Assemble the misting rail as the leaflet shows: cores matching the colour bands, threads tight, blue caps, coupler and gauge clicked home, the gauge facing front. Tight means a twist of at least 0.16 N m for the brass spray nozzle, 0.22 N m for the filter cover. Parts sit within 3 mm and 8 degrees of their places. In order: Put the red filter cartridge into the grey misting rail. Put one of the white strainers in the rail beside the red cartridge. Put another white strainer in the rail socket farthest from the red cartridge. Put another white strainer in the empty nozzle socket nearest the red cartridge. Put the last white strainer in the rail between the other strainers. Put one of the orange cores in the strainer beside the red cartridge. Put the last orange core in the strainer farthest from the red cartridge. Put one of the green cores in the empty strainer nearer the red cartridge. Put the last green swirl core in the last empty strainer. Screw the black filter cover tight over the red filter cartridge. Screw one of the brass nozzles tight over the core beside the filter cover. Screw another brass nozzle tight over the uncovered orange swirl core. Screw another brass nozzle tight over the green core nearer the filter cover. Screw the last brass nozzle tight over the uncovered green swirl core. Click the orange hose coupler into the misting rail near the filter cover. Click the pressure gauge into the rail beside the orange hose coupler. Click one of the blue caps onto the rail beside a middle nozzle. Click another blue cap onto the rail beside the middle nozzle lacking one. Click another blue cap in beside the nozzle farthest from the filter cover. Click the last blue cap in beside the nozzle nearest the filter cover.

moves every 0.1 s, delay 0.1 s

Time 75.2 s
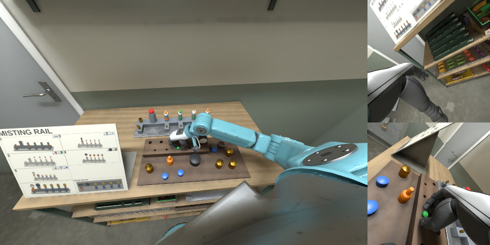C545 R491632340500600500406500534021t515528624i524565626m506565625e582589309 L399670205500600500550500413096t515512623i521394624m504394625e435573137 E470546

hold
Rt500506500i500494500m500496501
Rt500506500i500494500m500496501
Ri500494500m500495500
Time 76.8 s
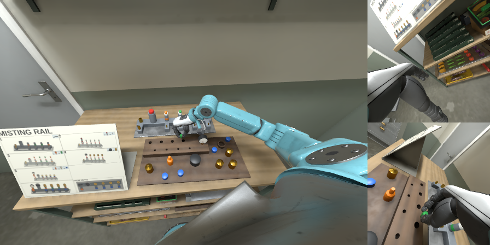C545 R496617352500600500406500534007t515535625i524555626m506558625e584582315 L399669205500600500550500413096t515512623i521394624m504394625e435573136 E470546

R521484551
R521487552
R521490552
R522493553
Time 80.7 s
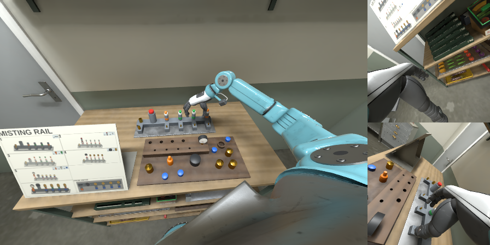C545 R513605368500600500402500518064t515507624i524586625m507586625e588571320 L399670205500600500550500413096t515512623i521394624m504394625e435573137 E470546

R500510447499489500500
R499513448499489500500
R499517450499489500500
R499521452500490500500
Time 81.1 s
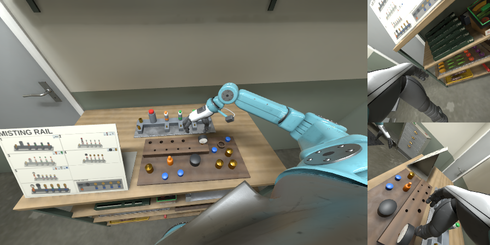C545 R513609345500600500400500502064t515507624i524586625m507586625e598569313 L399670205500600500550500413096t515512623i521394624m504394625e435573137 E470546

R500527456500491500500
R500532461499492501500
R500532474499494501500
R500527486500496500500
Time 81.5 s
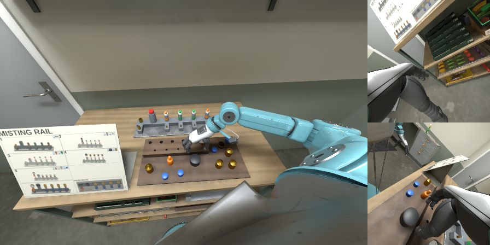C545 R513619329500600500400500491064t515507624i524586625m507586625e603570308 L399670205500600500550500413096t515512623i521394624m504394625e435573137 E470546

R500518495
R499510499
R500504500
hold
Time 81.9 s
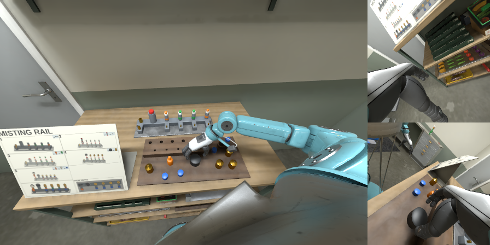C545 R513628326500600500401500487064t515507624i524586625m507586625e603573305 L399670205500600500550500413096t515512623i521394624m504394625e435573137 E470546

R500500500
hold
R500501500
R500506500
R499512500
R499517501
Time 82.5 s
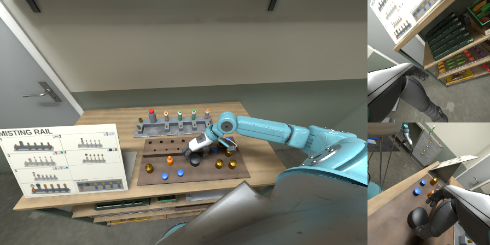C545 R513629326500600500401500488064t515507624i524586625m507586625e602574305 L399670205500600500550500413096t515512623i521394624m504394625e435573137 E470546

R500519501
R500514500
R500508500
R500504500
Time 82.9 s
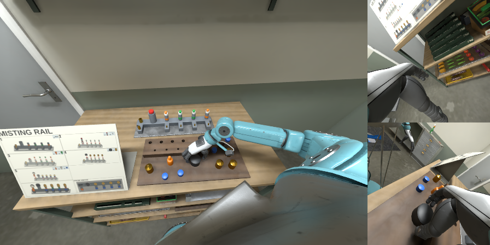C545 R513636326500600500401500488064t515507624i524586625m507586625e601577304 L399670205500600500550500413096t515512623i521394624m504394625e435573137 E470546

hold
R500500500
hold
Rt500504500i500497500m500497500
Rt500506500i500495500m500495500
Ri500495500
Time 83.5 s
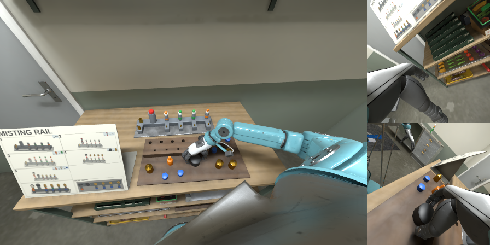C545 R513637326500600500401500488063t515508624i524586625m507586625e601577304 L399670205500600500550500413096t515512623i521394624m504394625e435573137 E470546

Rt500505500i500495500m500495500
Rt500504500i500495500m500495500
Rt500504500i500495500
Rt500504500i500495500m500495500
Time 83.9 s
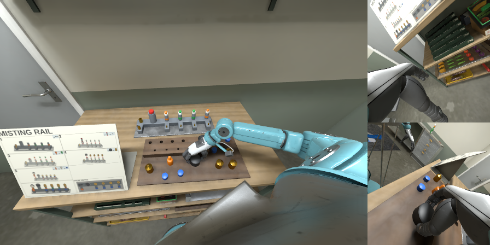C545 R513637326500600500401500488052t515513624i524580625m507581625e601577304 L399670205500600500550500413096t515512623i521394624m504394625e435573137 E470546

Rt500502500i500499500m500499500
R500498500500499500500t500508499i499497500m500497500
R500488500500497500500t501515498i499495499m499495499
R500475501500494500500t501516497i499493499m499494498
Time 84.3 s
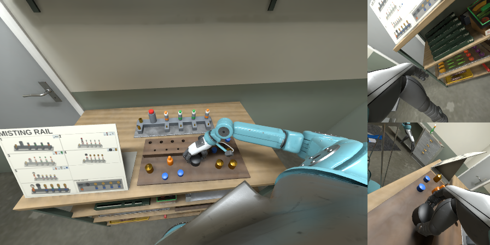C545 R513636326500600500401500487048t515515624i524578625m507578625e601577304 L399670205500600500550500413096t515512623i521394624m504394625e435573137 E470546

R502461504500487500500t501517498i499491499m500491498
R504452509499480500500m500491498
R507450517499475500500
R511453524500472500500
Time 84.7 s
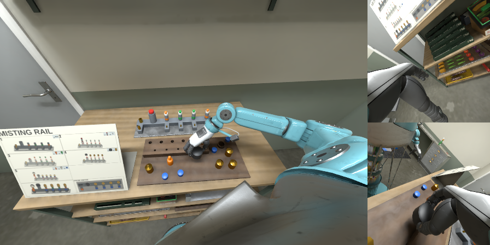C545 R514619329500600500406500466046t515516624i524577625m506578625e600572309 L399670205500600500550500413096t515512623i521394624m504394625e435573137 E470546

R516459531500469500500
R519466538500468499500
R521476544499468499500
R522485547499469499500e466487528
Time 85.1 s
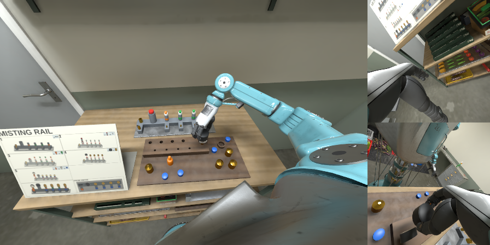C545 R520604340500600501426500433046t515516625i524577625m506578625e591569319 L399670205500600500550500413096t515512623i521394624m504394625e435573137 E470546

R523494548500472500500e469478527
R524499547500476500500e471474524
R520503540500482499500e474476518
R515505530501488499500e479482514
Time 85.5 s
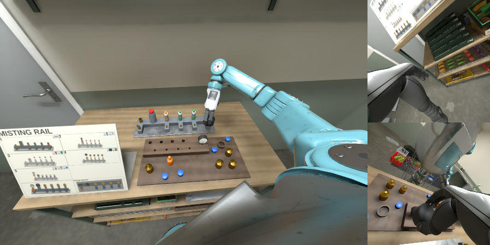C545 R530601362499600499461498408046t515516625i524577625m506577625e578561329 L399670205500600500550500413096t515512623i521394624m504394625e435573136 E470546

R508504517
R504501506501498499500
hold
hold
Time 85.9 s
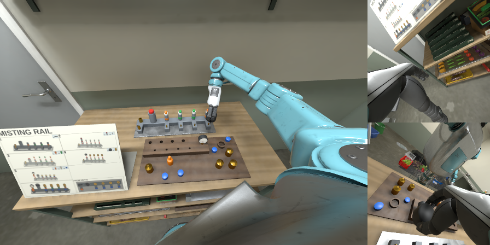C545 R533601368500600499468499405046t515516625i524577625m506577625e572556333 L399669205500600500550500413096t515512623i521394624m504394625e435573136 E470546

hold
hold
R500501500
R500501501
hold
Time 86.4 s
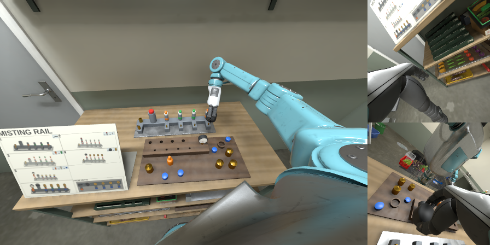C545 R533602368500600500468500405046t515516625i524577625m506577625e572556333 L399669205500600500550500413096t515512623i521394624m504394625e435573136 E470546

hold
hold
B500500503
B503499513
Rt500516497 B507498527
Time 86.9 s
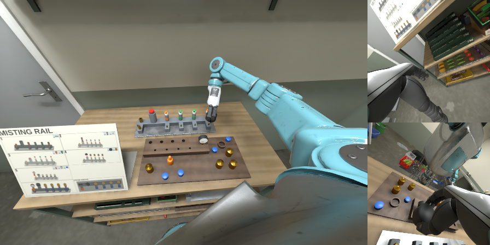C545 R533602368500600500468500405046t515516625i524577625m506577625e572556333 L399669205500600500550500413096t515512623i521394624m504394625e435573136 E470546

B510498542
B513497554
B516497562
B517497568
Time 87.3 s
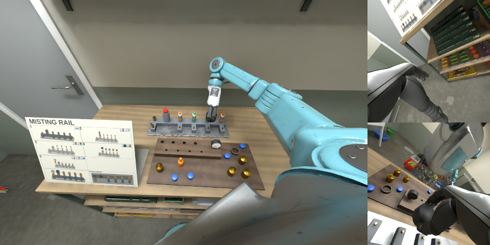C545 R533602368500600500468500405046t515516624i524577625m506578625e575556331 L399669205500600500550500413096t515512623i521394624m504394625e433573137 E470546

B518496572
B518496572
B517497569
B515497563
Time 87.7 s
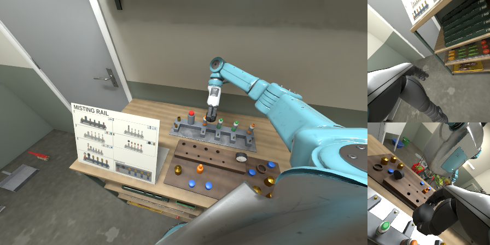C546 R533602368500600500468500405046t515516624i524577625m506578625e575556330 L399669205500600500550500413096t515512623i521394624m504394625e432573137 E470546

B513497554
B510498542
B507498529
B504499515
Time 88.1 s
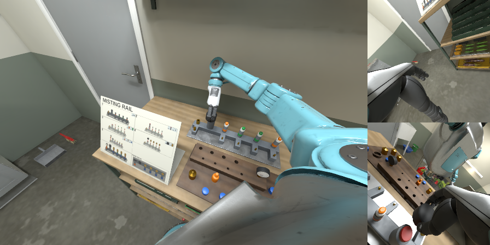C546 R533602368500600500468500405046t515516624i524577625m506578625e573556332 L399669205500600500550500413096t515512623i521394624m504394625e434573137 E470546

hold
hold
hold
hold
